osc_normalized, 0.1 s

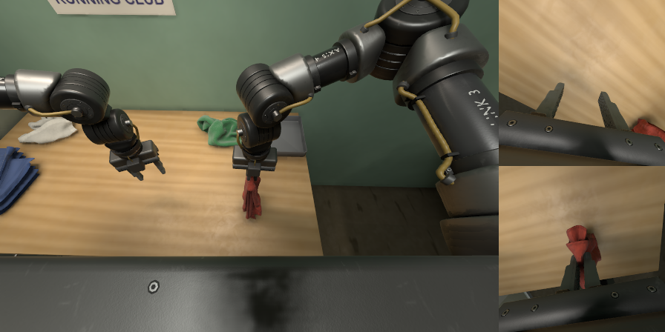R 393 -9 1034, 0 5 -100, -5 -100 -5, 9. L 420 318 1008, 0 -1 -100, 35 -94 1, 59. Base. Head 0 57. Camera 120 0 1517, 54 0 -84, 0 -100 0

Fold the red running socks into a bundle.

[0.040, 0.032, 0.041, 0.029, 0.001, 0.008, 0.87, 0.000, 0.000, 0.000, 0.000, 0.000, 0.000, -0.07, 0.000, 0.000, 0.000, 0.000, 0.000]
